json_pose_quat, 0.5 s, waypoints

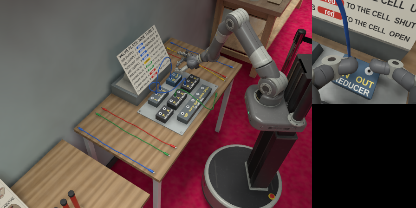R 566 -423 976, 82 -13 -55, -16 -99 0, 16, tips 0 -21 158, 30 124 157, 0 18 160, -30 125 157. Base. Camera 625 1178 2344, 3 -67 -74, -100 -6 0
{"arm": {"position": [0.566, -0.423, 0.976], "rotation": [0.038, 0.879, -0.069, 0.471], "gripper": 0.016, "thumb": [0.000, -0.021, 0.158], "index": [0.030, 0.124, 0.157], "middle": [0.000, 0.018, 0.160], "ring": [-0.030, 0.125, 0.157]}, "base": [0.000, 0.000, 0.000]}

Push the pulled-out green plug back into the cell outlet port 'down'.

{"arm": {"position": [0.527, -0.483, 1.031], "rotation": [0.019, 0.908, -0.049, 0.415], "index": [0.030, 0.125, 0.156]}}
